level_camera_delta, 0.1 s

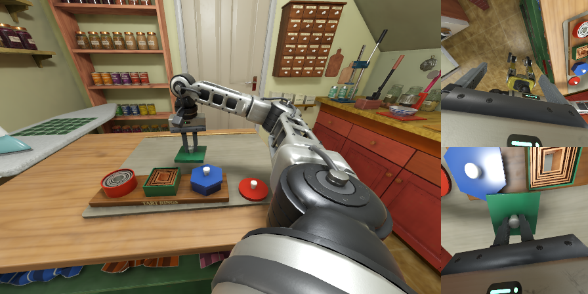R -105 263 455, 0 100 3, -99 0 -14, 20. L -367 -69 -70, 0 100 0, 51 0 86, 110. Base. Head -59 30. Camera 387, 0 49 87, 100 0 0

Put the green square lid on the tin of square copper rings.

R463499458499495501495 L500500500 B500500500 E500500
